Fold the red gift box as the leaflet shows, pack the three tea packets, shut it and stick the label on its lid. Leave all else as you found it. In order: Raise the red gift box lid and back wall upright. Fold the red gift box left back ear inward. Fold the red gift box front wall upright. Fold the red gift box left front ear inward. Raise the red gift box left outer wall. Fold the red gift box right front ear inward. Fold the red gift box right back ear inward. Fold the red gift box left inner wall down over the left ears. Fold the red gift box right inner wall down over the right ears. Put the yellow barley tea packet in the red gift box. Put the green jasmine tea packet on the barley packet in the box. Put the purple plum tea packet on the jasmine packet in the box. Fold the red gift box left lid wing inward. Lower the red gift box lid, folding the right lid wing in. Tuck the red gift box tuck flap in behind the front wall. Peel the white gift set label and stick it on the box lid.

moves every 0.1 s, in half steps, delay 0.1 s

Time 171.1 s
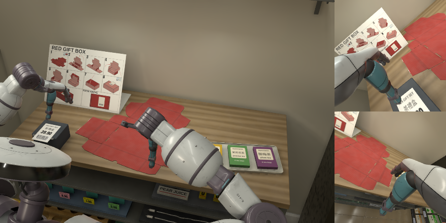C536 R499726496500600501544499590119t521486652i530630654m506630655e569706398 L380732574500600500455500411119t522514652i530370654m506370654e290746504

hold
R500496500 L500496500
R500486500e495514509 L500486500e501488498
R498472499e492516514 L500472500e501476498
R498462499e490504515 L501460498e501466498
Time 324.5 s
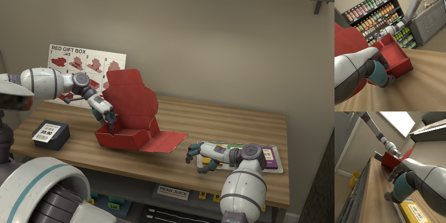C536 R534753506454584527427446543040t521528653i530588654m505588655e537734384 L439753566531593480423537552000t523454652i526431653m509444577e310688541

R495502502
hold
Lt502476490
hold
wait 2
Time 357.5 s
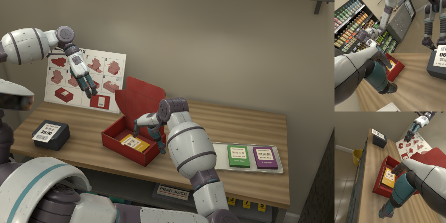C536 R489735518504600507427498569119t522481649i530633652m506636651e542720400 L413713582522598499443514581060t522482653i530402655m506402655e303664541

R591502459498524499500
R594502470498524499500
R597504483500528500500
R598506492500528500500e511474456
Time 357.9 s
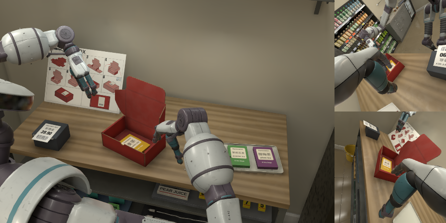C536 R508735509504600506441498581119t522481649i530633652m506636651e547716382 L414713582522598499443514581060t522482653i530402655m506402655e303664541

R599506502500528500500
R600506510500530500500
R597510515502530501500
R598512522503528499500
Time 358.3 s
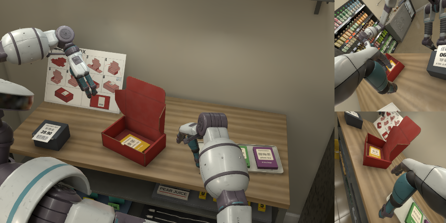C536 R530736509504600505460497591119t522481649i530633652m506636651e548712375 L414713582522598499443514581060t522482653i530402655m506402655e303663541

R596512528501526498500
R593514533501526498500
R591518539501524498500
R589520542500524496500
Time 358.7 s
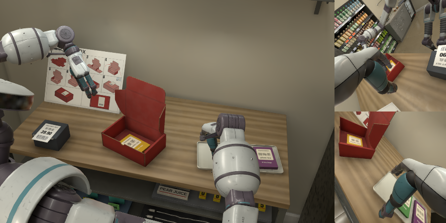C536 R551739514504600505479496598119t522481649i530633652m506636651e548712378 L414713582522598499443514581060t522482653i530402655m506402655e303663541

R587520546500522496500
R586522547501522498500
R585524549501522498500
R583524553502520496500e492498560
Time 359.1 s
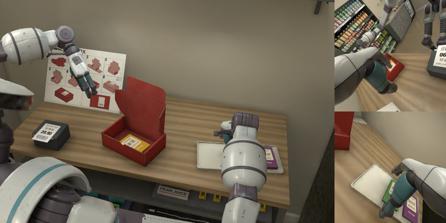C536 R570743523505600503496497600119t522481649i530633652m506636651e547714388 L414713582522598499443514581060t522482653i530402655m506402655e303663541

R562518541500516496500
R530508521
hold
hold
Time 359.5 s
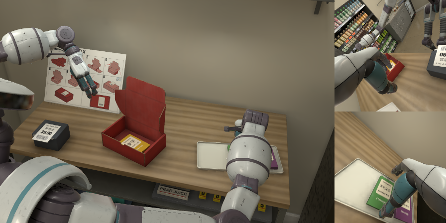C536 R584747531506600502507497600119t522481649i530633652m506636651e546713398 L414713582522598499443514581060t522482653i530402655m506402655e303663541

hold
hold
R499502502
R499502502
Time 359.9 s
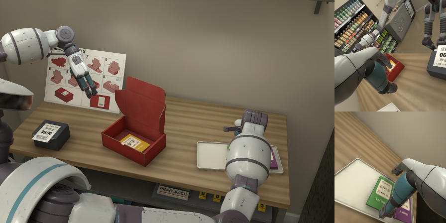C536 R583747531507600503507497600119t522481649i530633652m506636651e546713398 L414713582522598499443514581060t522482653i530402655m506402655e303663541

R499502502
hold
hold
R498526499
